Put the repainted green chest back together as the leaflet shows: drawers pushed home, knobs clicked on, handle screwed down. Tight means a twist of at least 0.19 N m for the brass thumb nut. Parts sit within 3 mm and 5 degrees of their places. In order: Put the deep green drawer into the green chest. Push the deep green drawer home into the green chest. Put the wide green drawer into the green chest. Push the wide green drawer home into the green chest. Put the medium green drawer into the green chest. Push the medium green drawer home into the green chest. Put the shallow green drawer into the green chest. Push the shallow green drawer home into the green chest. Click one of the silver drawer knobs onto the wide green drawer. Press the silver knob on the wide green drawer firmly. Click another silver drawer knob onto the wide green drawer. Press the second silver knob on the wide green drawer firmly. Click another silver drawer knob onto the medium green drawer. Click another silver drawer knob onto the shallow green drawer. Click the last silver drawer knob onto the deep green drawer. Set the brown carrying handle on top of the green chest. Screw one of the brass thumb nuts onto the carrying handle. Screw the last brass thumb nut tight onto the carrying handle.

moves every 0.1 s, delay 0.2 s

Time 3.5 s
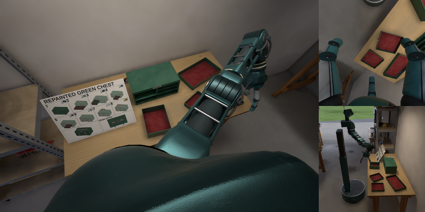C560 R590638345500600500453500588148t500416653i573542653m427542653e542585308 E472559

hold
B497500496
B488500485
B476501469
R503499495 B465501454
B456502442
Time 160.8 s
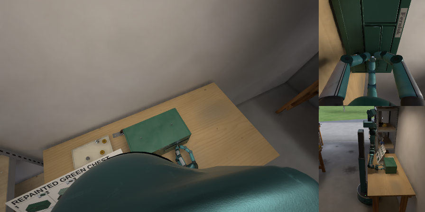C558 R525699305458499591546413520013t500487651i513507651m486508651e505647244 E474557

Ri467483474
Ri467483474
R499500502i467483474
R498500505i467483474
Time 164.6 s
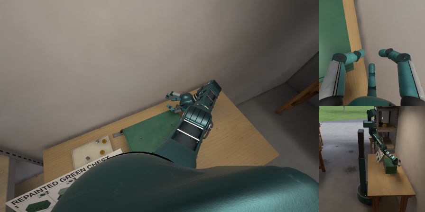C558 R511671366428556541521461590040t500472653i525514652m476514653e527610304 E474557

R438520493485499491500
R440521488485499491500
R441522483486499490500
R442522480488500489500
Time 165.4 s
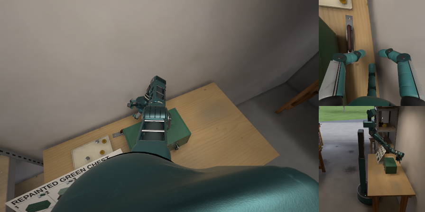C558 R460689358447584510514496599040t500472653i525514652m476514653e494616308 E474557

R449515462494501488500
R450513459495501488500
R452512456496501488500
R454511455497501488500
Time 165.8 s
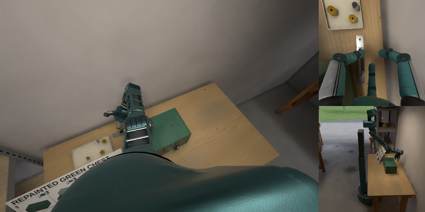C558 R438696343463593500515505599040t500472653i525514652m476514653e478622300 E474557

R456510452498501488500
R457509451499501489500
R458509450500501489500
R459509449501502490500
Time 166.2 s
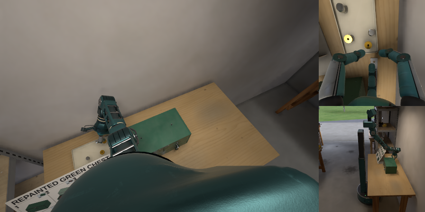C558 R419701324481598497517507598040t500472653i525514652m476514653e466627289 E474557

R460510448503502491500
R468508457503502493500
R483504478
hold
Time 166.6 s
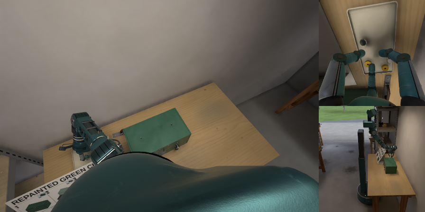C558 R402706302497600499520502598040t500472653i525514652m476514653e454628278 E474557

hold
hold
hold
hold
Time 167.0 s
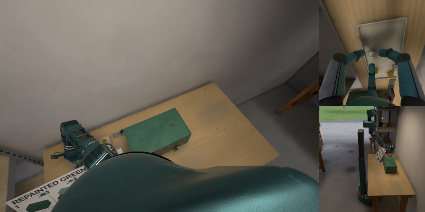C558 R398707296500600500521500598040t500472653i525514652m476514653e451628275 E474557

R500506499500497500500t500506500i497498501m505497500
R501513500500494500500
R501514501500494500500t500506499i496498500m505497499
R500511502t500506500i495497500m505497500
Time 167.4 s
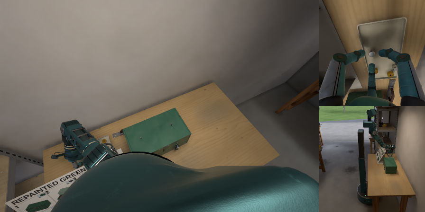C558 R398708297500600500519500598035t500475653i523514653m478513653e449626277 E474557

R500506501500499500500t500505500i495497500m505497500
Rt500505500i495497500
Rt500505500i495497500m505497500
Rt500505500i495497500m505497500
